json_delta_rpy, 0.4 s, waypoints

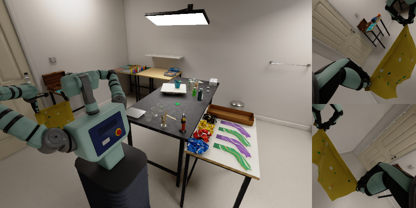R 509 -99 1132, 0 0 -100, 98 21 0, 0, tips 13 29 105, 18 40 105, 4 41 105. L 508 105 1131, 0 0 -100, -98 20 0, 0, tips 12 -32 105, 18 -41 105, 4 -39 106. Base. Camera -614 448 1615, 45 -77 -45, -86 -50 0

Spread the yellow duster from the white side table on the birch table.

{"right": {"position": {"x": 0.8, "y": -0.5, "z": -0.5}, "rotation": {"roll": -0.1, "pitch": 0.1, "yaw": 0.0}, "grip": 0.01, "thumb": {"thumb_x": 3.7, "thumb_y": 30.5, "thumb_z": -14.6}, "index": {"index_x": -2.6, "index_y": -17.3, "index_z": -9.4}, "middle": {"middle_x": 0.3, "middle_y": -9.6, "middle_z": -5.7}}, "left": {"position": {"x": 0.8, "y": 0.4, "z": -0.5}, "rotation": {"roll": 0.0, "pitch": 0.1, "yaw": 0.0}, "thumb": {"thumb_x": 3.5, "thumb_y": -29.7, "thumb_z": -14.7}, "index": {"index_x": -2.5, "index_y": 17.9, "index_z": -9.5}, "middle": {"middle_x": 1.3, "middle_y": 9.3, "middle_z": -6.4}}, "base": {"forward": 108.8, "left": 0.1, "turn_left": 0.0}}
